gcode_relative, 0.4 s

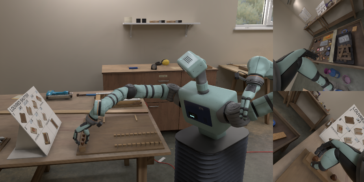R 783 -228 853, 0 0 -100, 88 -48 0, 23, tips 13 22 104, 20 57 105, 5 57 105. L 342 374 1102, 0 -1 -100, -94 -34 0, 81, tips 13 10 103, 18 -89 104, 3 -90 105. Base. Camera 1198 809 1441, -57 -77 -28, -80 59 0

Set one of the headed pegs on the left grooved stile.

T1 G91 G1 X0.0 Y0.0 Z0.0 A0.0 B0.0 C0.0 S13.5
T1 M100 (thumb) -0.1 5.2 0.0
T1 M100 (index) 0.0 -4.1 0.2
T1 M100 (middle) 0.0 -3.6 -0.2
